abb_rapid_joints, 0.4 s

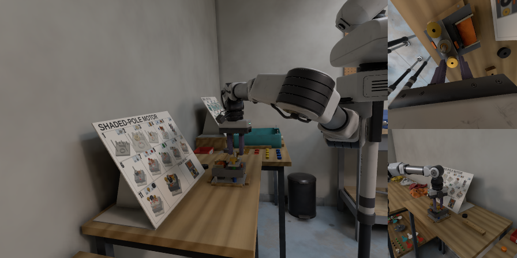R joints -68 109 72 128 64 91 40, 587 -8 99, 0 1 -100, 97 -23 0, 31. Torso joints 550. Base. Camera 470 806 304, 32 -94 -13, -95 -31 -7
MoveAbsJ [-67.8,109.5,72.4,128.1,64.3,91.3,39.8], vmax, fine, tool0;
g_MoveTo 30.6;
Set_torso [549.6];
Set_base [0.0,0.0,0.0];

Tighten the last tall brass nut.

MoveAbsJ [-68.1,109.8,72.5,128.2,64.1,90.8,-9.9], vmax, fine, tool0;
Set_base [-0.1,0.0,0.0];
